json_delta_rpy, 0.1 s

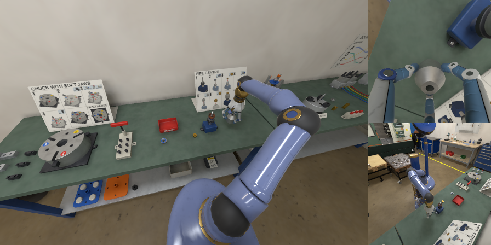R 558 -218 95, 0 -1 -100, 97 24 0, 52, tips 0 -33 146, 29 18 146, -30 17 146. Base. Head -5 47. Camera 20 144 666, 68 -6 -73, -9 -100 0

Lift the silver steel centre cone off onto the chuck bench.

{"arm": {"position": {"x": 0.2, "y": -0.2, "z": -16.3}, "rotation": {"roll": -0.1, "pitch": 0.1, "yaw": -1.7}, "grip": 0.26}}
